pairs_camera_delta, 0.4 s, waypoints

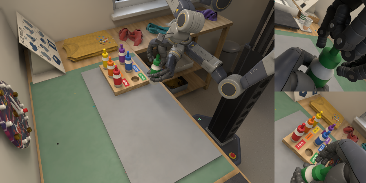R 82 -129 788, -2 72 69, -62 -55 56, 40, tips 15 19 124, 23 74 125, 7 75 125, -10 40 64, -21 39 58. L 63 -76 840, -89 44 15, -23 -70 68, 17, tips 15 -29 123, 23 -58 124, 6 -64 125, -10 -43 56, -22 -41 51. Base. Camera 731, -1 -70 -71

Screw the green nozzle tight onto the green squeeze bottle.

R: position x=+0 y=+1 z=-1 rotation rx=-0.5 ry=-26.9 rz=-27.6 grip=+1 thumb thumb_x=+0 thumb_y=+0 thumb_z=+1 index index_x=+0 index_y=+0 index_z=+0 middle middle_x=+0 middle_y=+0 middle_z=+0 ring ring_x=+0 ring_y=+0 ring_z=+1 little little_x=+0 little_y=+0 little_z=+2 | L: position x=+0 y=-4 z=+5 rotation rx=+0.4 ry=+17.2 rz=+17.1 grip=-15 thumb thumb_x=+0 thumb_y=-12 thumb_z=-3 index index_x=-1 index_y=+4 index_z=-1 middle middle_x=+0 middle_y=+7 middle_z=-3 ring ring_x=+0 ring_y=+0 ring_z=+0 little little_x=+0 little_y=+0 little_z=+0 | base forward=+0 left=+0 turn_left=+0.0
